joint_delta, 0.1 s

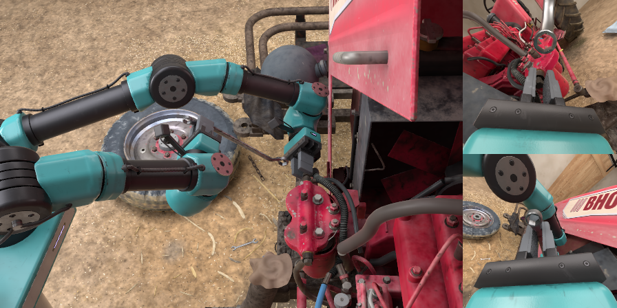R joints -28 49 87 91 59 0, 549 256 1094, -8 100 -2, 64 7 76, 12. L joints 20 67 42 66 97 11, 766 307 905, 9 -100 0, -58 -5 -81, 16. Camera 836 -598 1972, -18 65 -74, 98 17 -9

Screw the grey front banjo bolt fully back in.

R500500500500500498488 L500499502499498476484
